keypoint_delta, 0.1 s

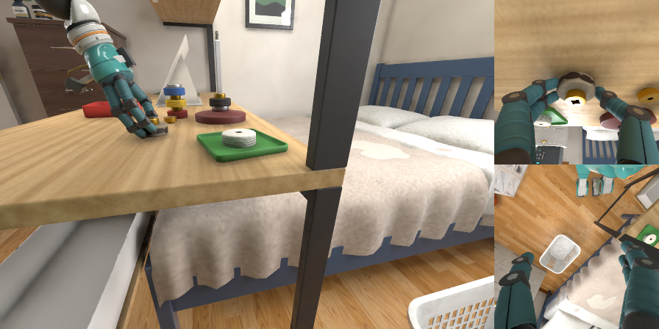R 270 -256 20, 0 100 0, -83 0 56, 126, tips 0 -75 146, 12 74 147, -12 74 147. L -197 85 412, 43 90 5, -13 1 99, 50, tips 0 34 145, 12 -33 146, -12 -34 147. Base. Head 34 23. Camera 107, 0 39 92, 100 0 0

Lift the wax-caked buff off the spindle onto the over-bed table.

R500500500 L500500500501500495499501504t500500500i500499500m500499500 E499500
